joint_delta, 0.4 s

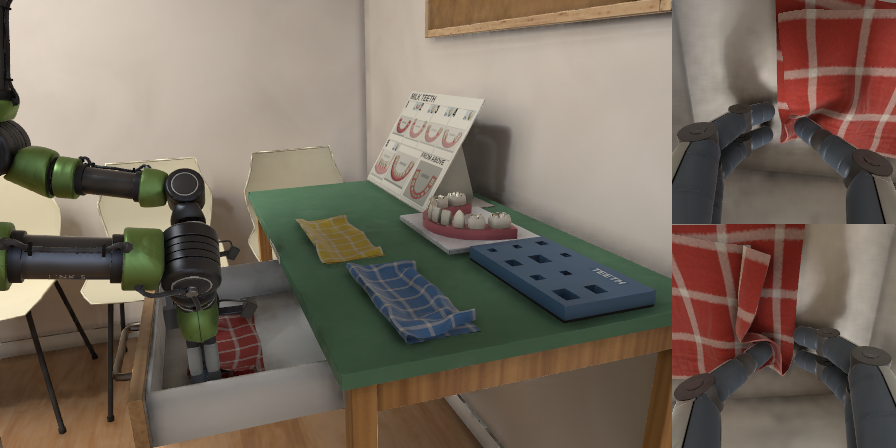R joints -6 -19 98 41 -78 86, 320 -126 689, 0 0 -100, 2 -100 0, 18, tips 0 -19 146, 12 16 146, -12 16 147. L joints -9 -19 97 41 -75 90, 322 114 689, 0 0 -100, 2 -100 0, 17, tips 0 18 145, 12 -16 147, -12 -16 147. Torso joints 642. Base. Camera 333 -838 1147, 26 92 -30, 96 -28 -4

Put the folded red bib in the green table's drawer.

R512499502499491491517t500490500i500506500m500507500 L512498502500491491517t500510500i500493500m500493500 B500500500
